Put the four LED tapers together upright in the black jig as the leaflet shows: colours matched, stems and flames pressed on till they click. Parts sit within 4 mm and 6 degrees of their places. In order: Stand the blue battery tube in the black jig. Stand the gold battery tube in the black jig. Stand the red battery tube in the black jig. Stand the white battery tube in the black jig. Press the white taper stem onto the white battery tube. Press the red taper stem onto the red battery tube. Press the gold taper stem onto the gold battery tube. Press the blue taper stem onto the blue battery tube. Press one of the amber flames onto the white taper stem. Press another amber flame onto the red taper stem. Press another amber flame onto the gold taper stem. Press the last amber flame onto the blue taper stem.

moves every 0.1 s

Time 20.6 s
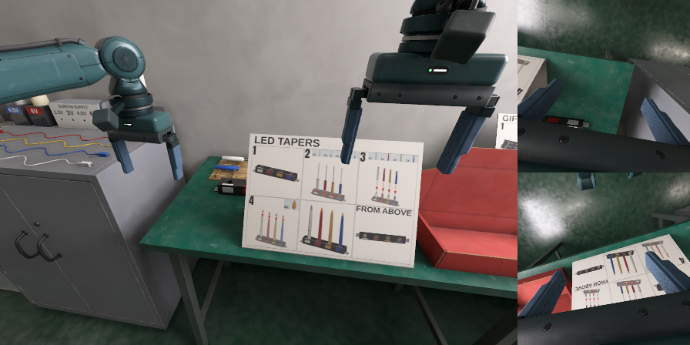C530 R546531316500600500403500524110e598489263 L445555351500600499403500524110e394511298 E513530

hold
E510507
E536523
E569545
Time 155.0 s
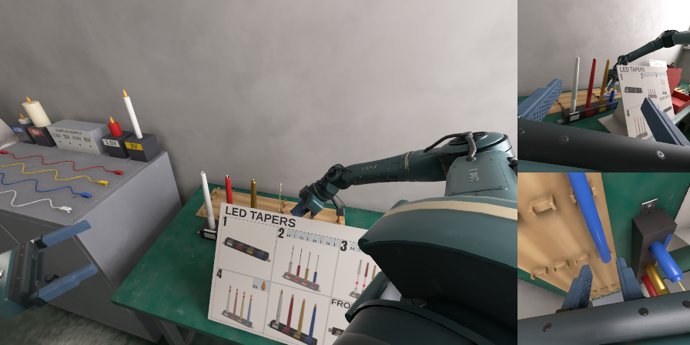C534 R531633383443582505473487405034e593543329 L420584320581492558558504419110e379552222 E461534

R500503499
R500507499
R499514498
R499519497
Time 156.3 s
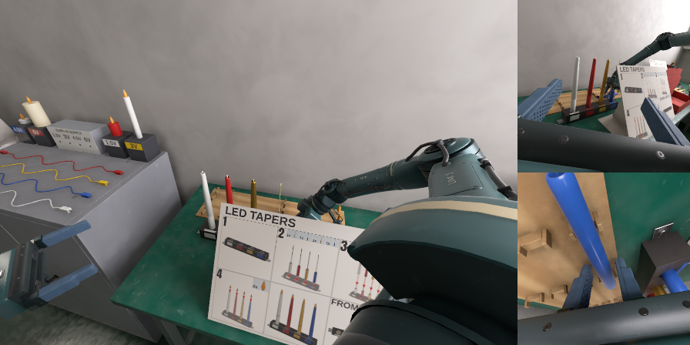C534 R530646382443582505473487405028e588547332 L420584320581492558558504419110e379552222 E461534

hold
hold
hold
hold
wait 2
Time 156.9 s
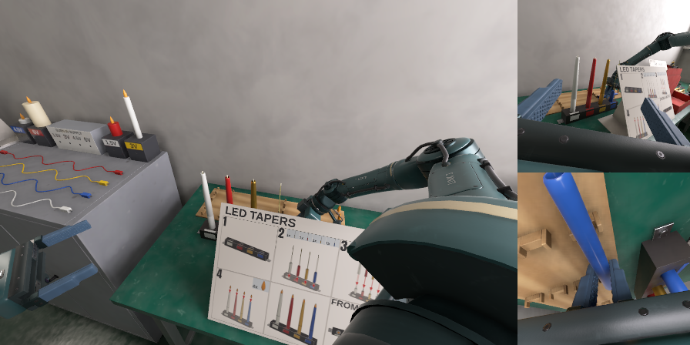C534 R530646382443582505473487405017e588548332 L420584320581492558558504419110e379552222 E461534

R500494500
R500487499
R500481499500499500500
R500478499501497499500
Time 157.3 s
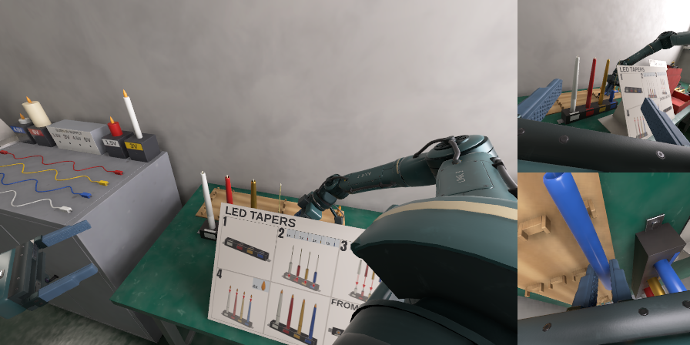C534 R530640381443582505474487404017e590545331 L420584320581492558558504419110e379552222 E461534

R500477499502493497500
R501477498503489495500
R501478497504485494500
R501478496505483493500
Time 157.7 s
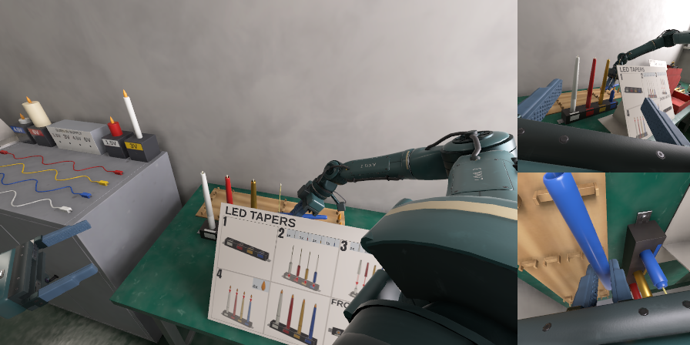C534 R530630380449586499490493401017e593542328 L420584320581492558558504419110e379552222 E461534

R501480496505482493500
R501482497505483493500
R501484497505483494500
R501484497505482494500e500495501
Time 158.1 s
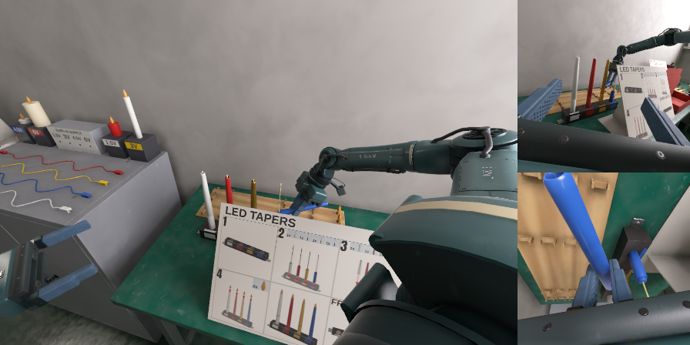C534 R531623379458591494515500401017e594541328 L420584320581492558558504419110e379552222 E461534

R501485496506482494500e500495501
R500485497506482494500e501496500
R500485497507483495500e502498499
R500485497507483495500e503498499
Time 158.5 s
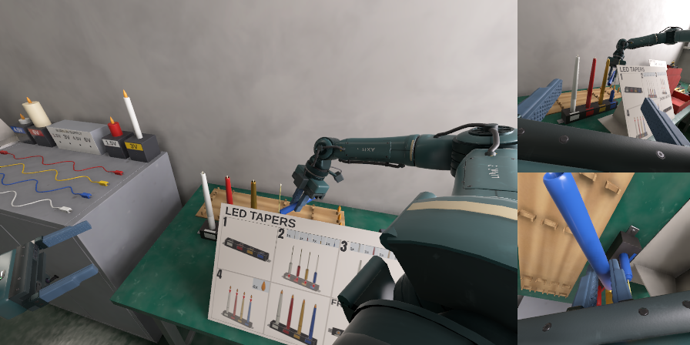C534 R531617378467594493540507409017e595540327 L421584320581492558558504419110e380552222 E461534

R500485497507483496500e503498498
R500484498508482496500e502498498
R499484498508482497500
R499484497508483497500
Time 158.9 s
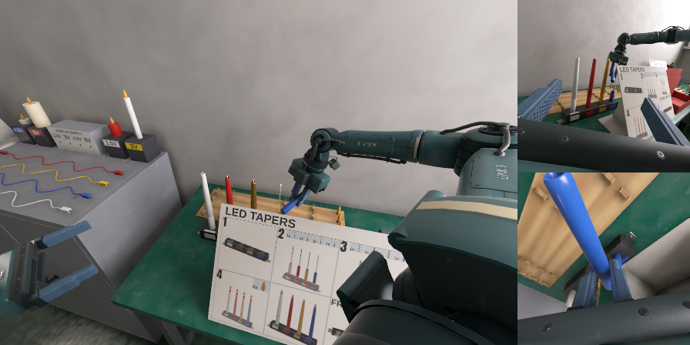C534 R531610377474596496563514423017e596539326 L420584320581492558558504419110e379552222 E461534

R499485497508483498500
R498484497508483498500
R499485497508482498500
R498485497508482499500
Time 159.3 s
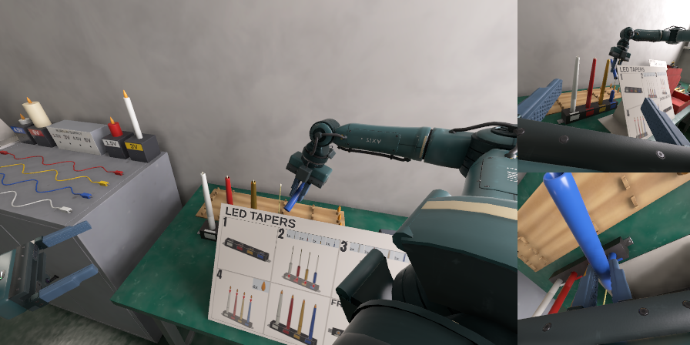C534 R530604376477597501581520444017e597539325 L420585320581492558558504419110e380552222 E461534

R498485497508483499500
R497485497508483499500
R498486498508482500500
R498486498507482500500
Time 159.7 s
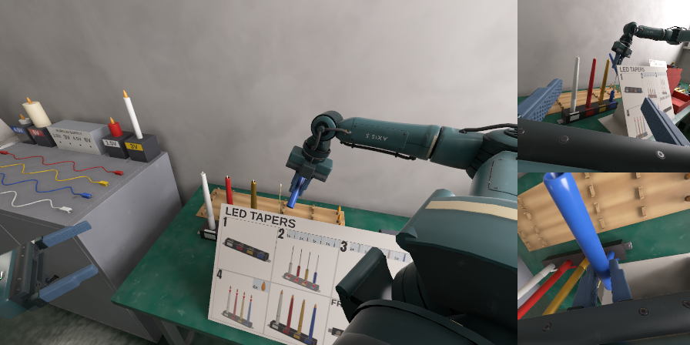C534 R529598375477597506591524466017e599539323 L420585320581492558558504419110e380552222 E461534

R497486497507482500500
R497486497508482500500
R497487497508483501500
R497487497508483501500
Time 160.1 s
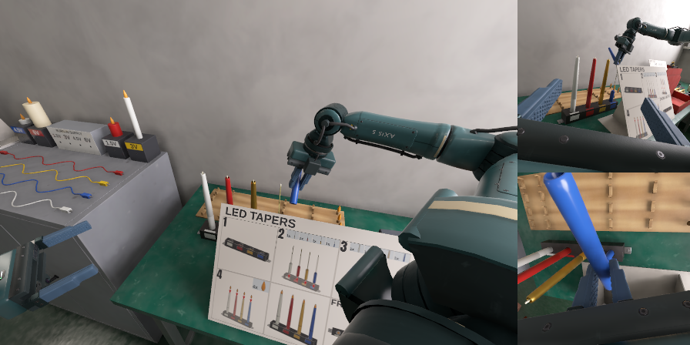C534 R528592373474596511596526496017e601539321 L420585320581492558558504419110e380552223 E461534

R496488497507482501500
R496488498507482501500
R496489498507482502500
R496488497508482502500e504504494
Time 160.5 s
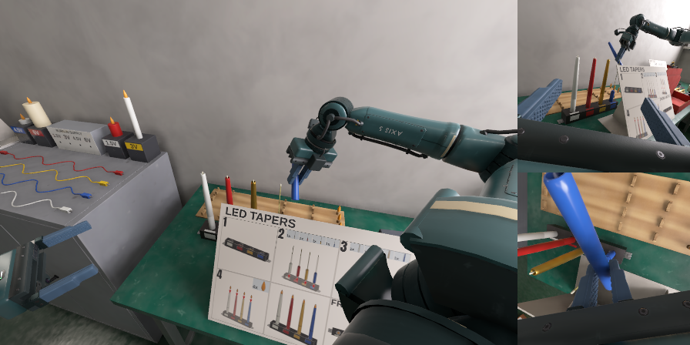C534 R526587372469594514593527525017e603540319 L420584320581492558558504419110e380552222 E461534

R496489497507482502500e504505494
R496489498507482503500e503504495
R496490498507482503500e503502495
R496490498507483503500e503502495
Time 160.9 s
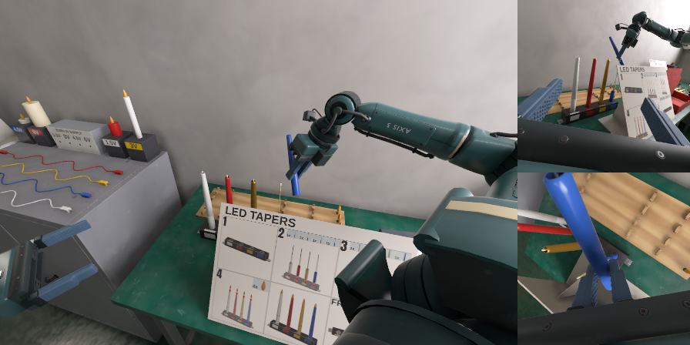C534 R525582372463592514584527548017e604541317 L420584320581492558558504419110e379552222 E461534

R496491497507483503500e501503497
R496491498507482504500
R496492498507482504500
R496491498506482504500
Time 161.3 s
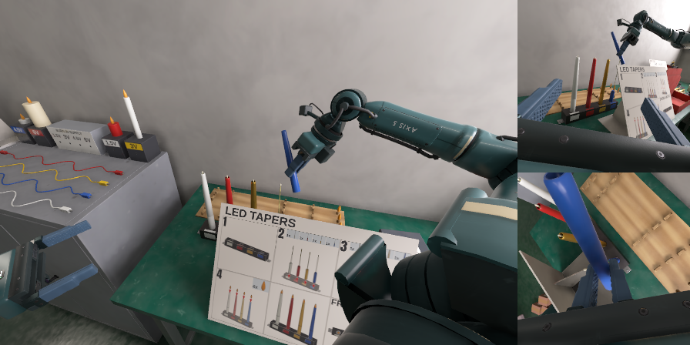C534 R523578371454588513567524570017e605542315 L420584320581492558558504419110e379552222 E461534

R495491497506482505500
R495492498506482505500
R496493498506483505500
R496493498506483506500
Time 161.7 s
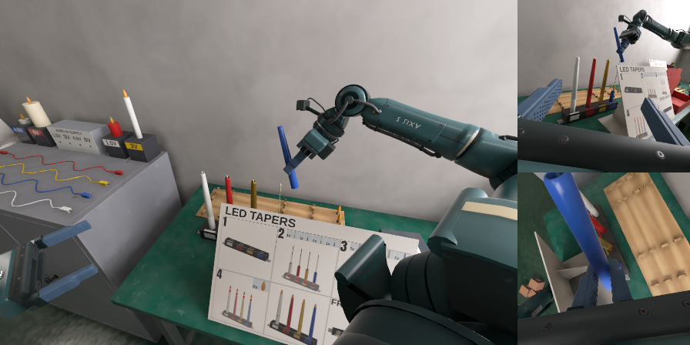C534 R521575369445583506542521588017e605542315 L420584320581492558558504419110e379552222 E461534

R497493497506482506500
R497493497505482506500
R496494497504482506500
R496494498504482507500
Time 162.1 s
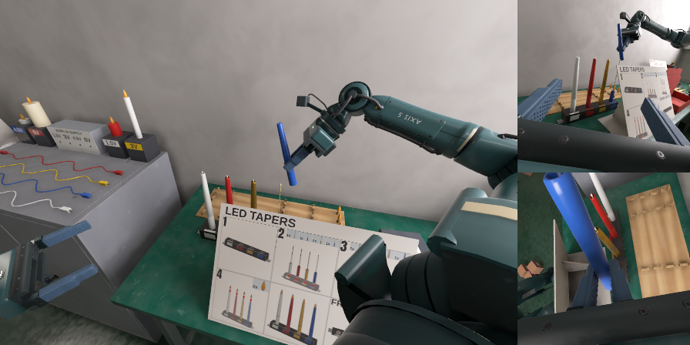C534 R520572369438578498519518597017e605542316 L420584320581492558558504419110e379552222 E461534

R496494497504482507500
R497494497504483507500
R497495497504483508500
R497495497503482508500
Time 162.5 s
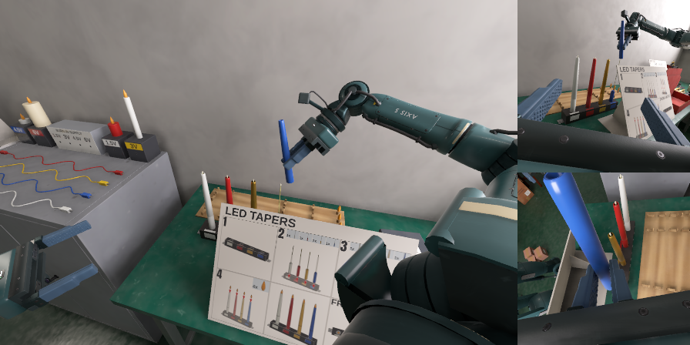C534 R518569367431571484489512599017e603541318 L420584320581492558558504419110e379552222 E461534

R497495496503482508500
R497495496502482508500
R497495496502482508500
R496495496502483508500
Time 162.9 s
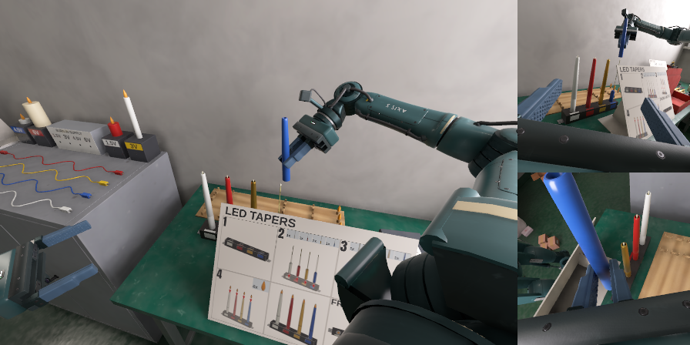C534 R517567366430563468463506593017e600539322 L420584320581492558558504419110e379552222 E461534

R496496495502485507500
R496497495501487506500
R497498495500491504500
R497500495500495503500
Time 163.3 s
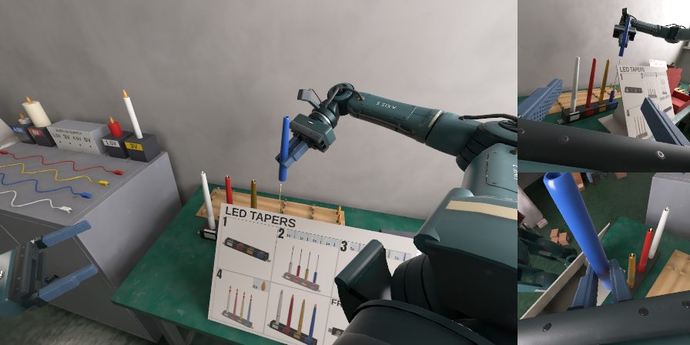C534 R515566363431558457448501585017e597537325 L420584320581492558558504419110e379552222 E461534

R498501497
hold
R500500500500500500500
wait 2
R500504500
R499509500
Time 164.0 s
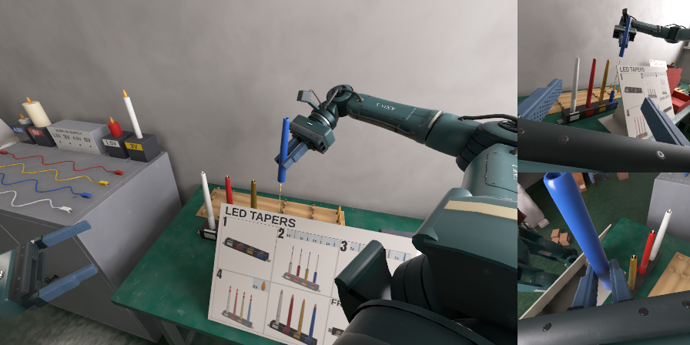C534 R515567363431558456447501585017e597537326 L420584320581492558558504419110e379552222 E461534

R499517500500499499500
R499523500
R500530500
R500535500
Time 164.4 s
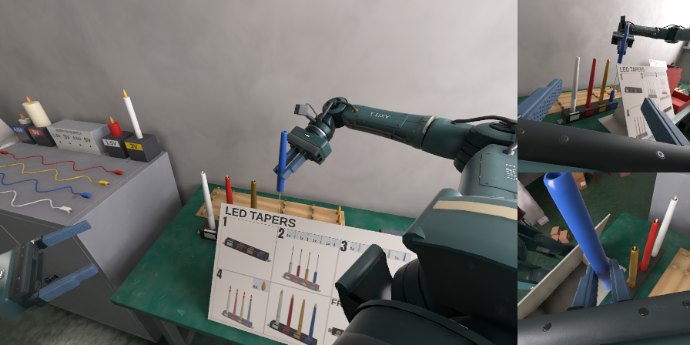C534 R514576363432558456446501584017e596538326 L420584320581492558558504419110e379552222 E461534

R500540500
R500544500e494500506
R500545500e491500508
R501545500500501500500e489501509 Le500499501
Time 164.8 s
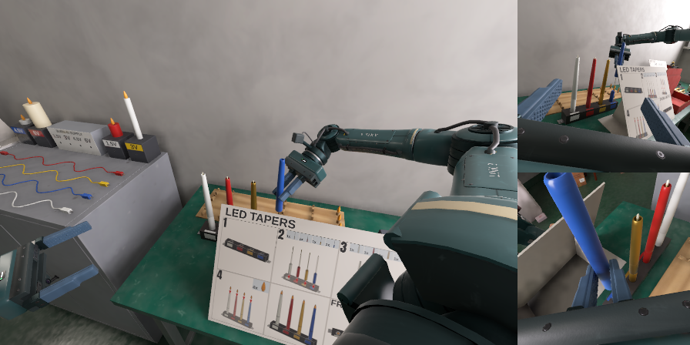C534 R514595363432558455446501584017e593539329 L420585320581492558558504419110e380552223 E461534

R501540500e490504508
R500531501e490507507
R500522500
R500513500
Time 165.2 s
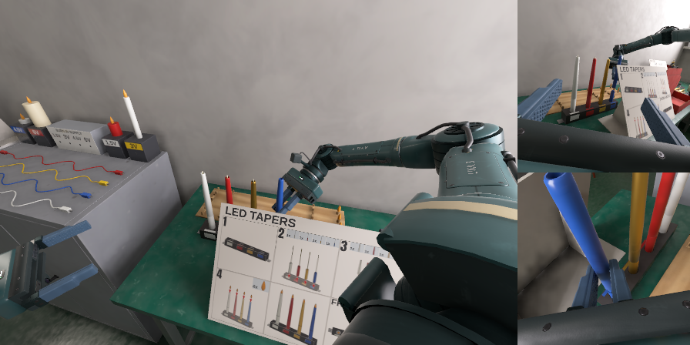C534 R515608363431558456447501585017e589540332 L420584320581492558558504419110e379551222 E461534

R500506499
hold
R500500500
hold
hold
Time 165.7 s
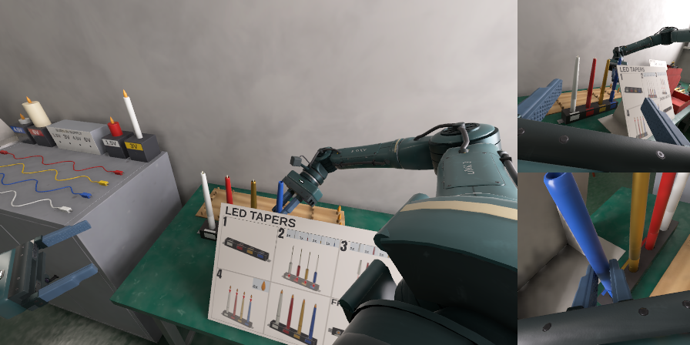C534 R515609362432558456447501585017e589540332 L420584320581492558558504419110e379551223 E461534

R500502500
R500505500
R500508500
R500508500
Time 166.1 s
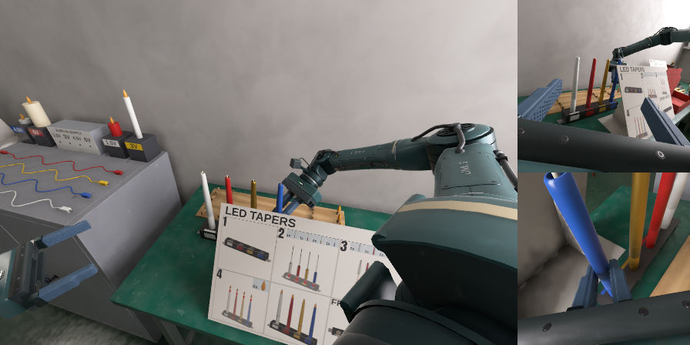C534 R515612362431558456447501585017e588541333 L420584320581492558558504419110e379551223 E461534

R500508500501500499500
R500508500
R501511500501500498500
R502514500
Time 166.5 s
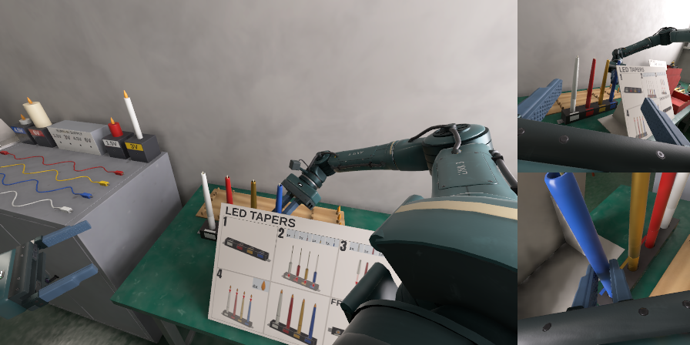C534 R514612363431558456447500585017e587541334 L420584320581492558558504419110e379552223 E461534

R502516500501500497500
R502517500
hold
hold
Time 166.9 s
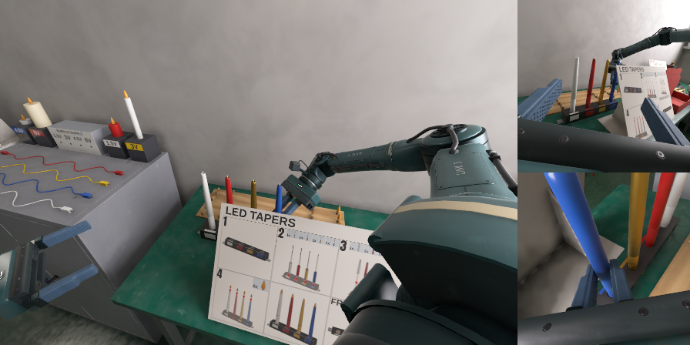C534 R514613363431558456447501585018e587542334 L420584320581492558558504419110e380552223 E461534

R502511499
R502506499501500498500
R502500500500500499500
R501495500499500500500
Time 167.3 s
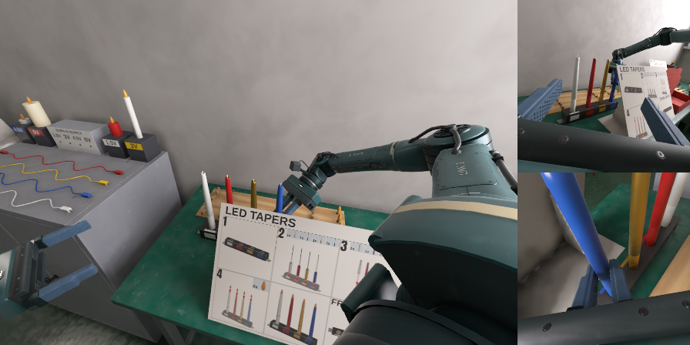C534 R515613362431558456447501585017e588541333 L420584320581492558558504419110e379551222 E461534

R500492500
R500492500
hold
hold
hold
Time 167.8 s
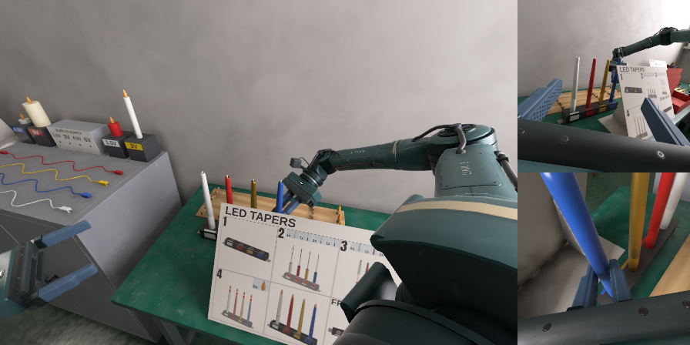C534 R515611363431558456447501585017e589541332 L420584320581492558558504419110e379551222 E461534

R500502499
R500503499
R500504500
R500504500500499500517
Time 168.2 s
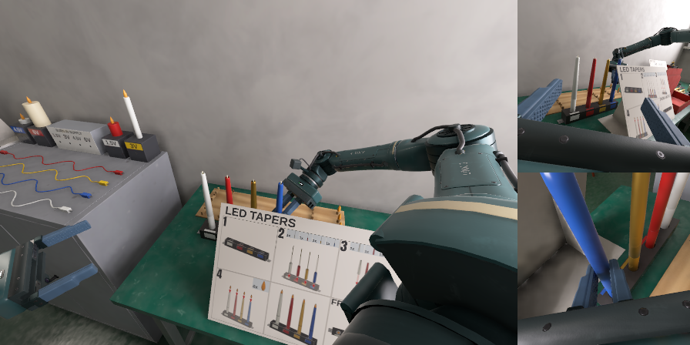C534 R515612362431558456447501585017e588541333 L420584320581492558558504419110e379551223 E461534

R500503500
R500501500500500500500
hold
hold
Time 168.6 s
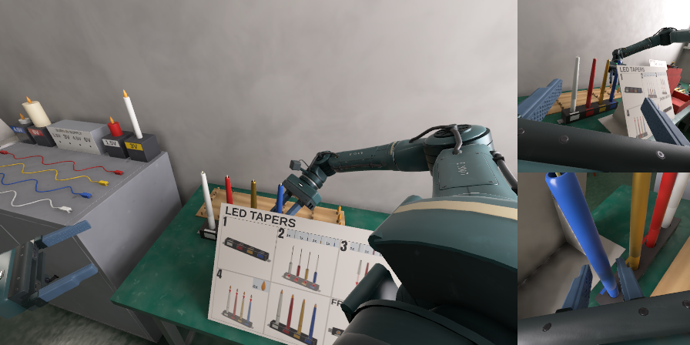C534 R515613362432558456446501584034e588542333 L420584320581492558558504419110e379551223 E461534

hold
hold
hold
hold
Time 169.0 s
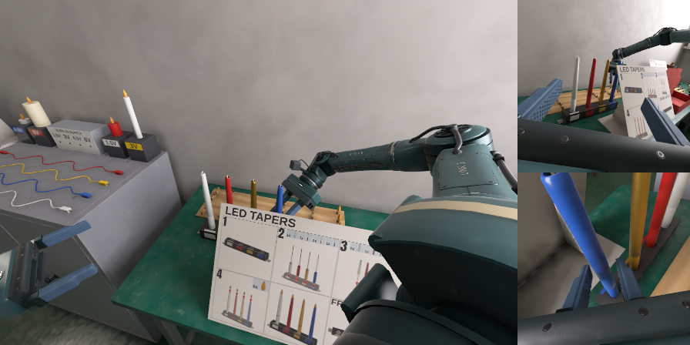C534 R515613362432558456446501584034e588542333 L420584320581492558558504419110e379551223 E461534

hold
hold
hold
hold
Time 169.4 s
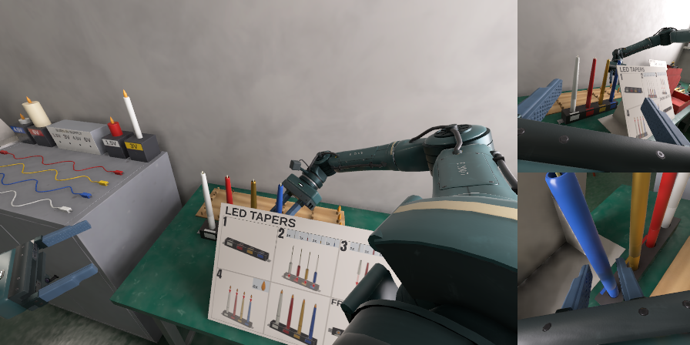C534 R515613362431558456446501584034e588542333 L420584320581492558558504419110e379551223 E461534

hold
R505499503
R510498506500500500494
R515497510
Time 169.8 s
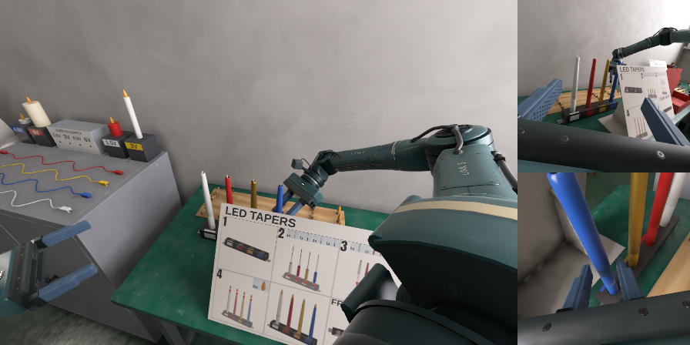C534 R517612364431558456446501584029e588542333 L420584320581492558558504419110e379551223 E461534

R516496511500501500500
R515497511501505499500
R512500510502510497500
R511502510503516495500
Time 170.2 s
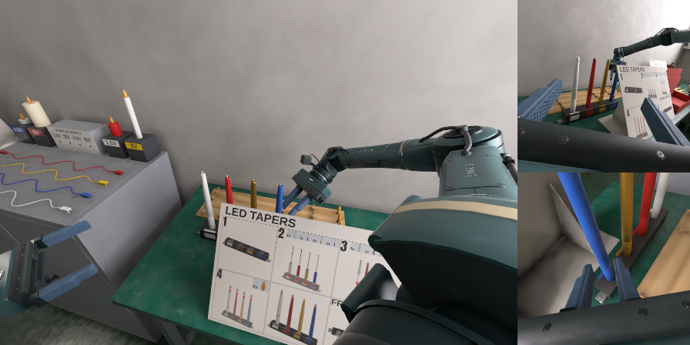C534 R522611368430559460451501587028e591541330 L420584320581492558558504419110e379551222 E461534

R510503511503520495500
R510503511503523494500
R510504510502524494500
R510504510502525494500
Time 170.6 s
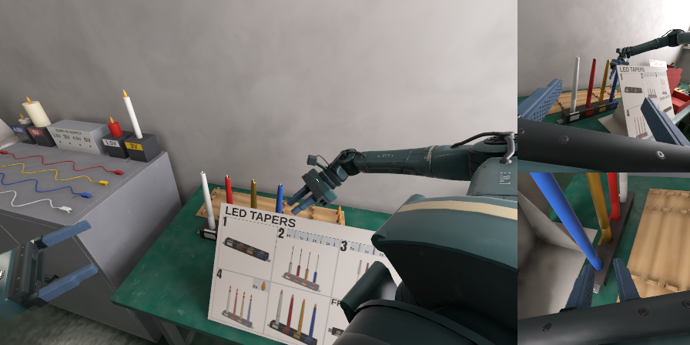C534 R527613372427567487483500598028e600541321 L420584320581492558558504419110e379551223 E461534

R510503509501525494500
R510503508500525494500
R510503508500526494500
R511503509500526494500e510499483
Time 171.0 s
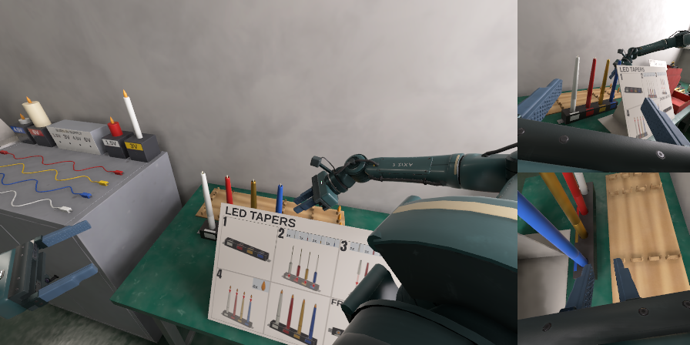C534 R531614376434573514519499598028e607540313 L420584320581492558558504419110e379551223 E461534

R512502508499526495500
R513502508498526495500
R513503507497526495500
R513502507498526496500
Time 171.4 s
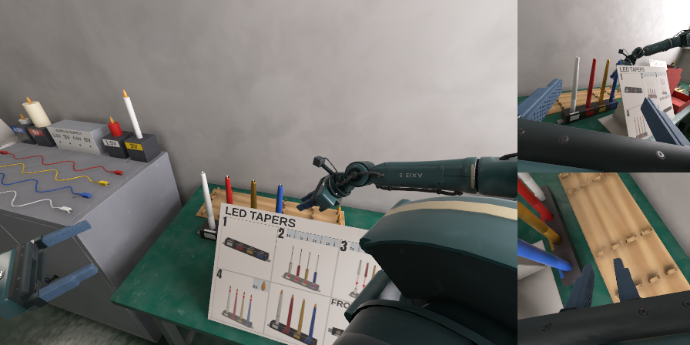C534 R537615379449579535553498585028e609538309 L420584320581492558558504419110e379552223 E461534

R514502507498526496500
R515502506497526497500
R515502507497526497500
R515502506497527498500
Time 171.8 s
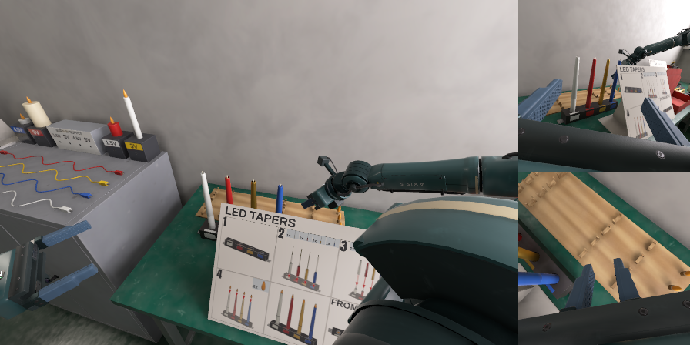C534 R543616382468582547580497560028e609537309 L420584320581492558558504419110e379552223 E461534

R515501506498527498500
R515500505498527498500
R515501504498527499500
R514501504498527500500
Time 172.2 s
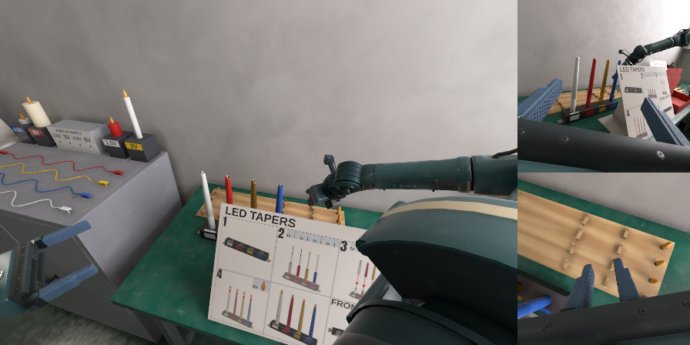C534 R549616384490584553597496525028e608538311 L420584320581492558558504419110e379552223 E461534

R514501503498527500500
R514501503498527500500
R514502502499526500500
R513502502500526500500
